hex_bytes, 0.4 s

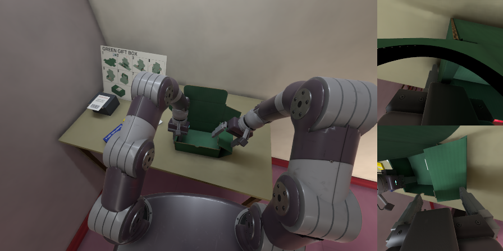R 156 585 370, -46 88 8, 86 47 -19, 94. L -57 688 421, -11 96 -26, 97 5 -22, 16. Base. Head 6 53. Camera 711, 0 80 61, 100 0 0

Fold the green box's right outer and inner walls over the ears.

7F98E892B8C781A7EF0007F580B803800800800DEC800800800800800
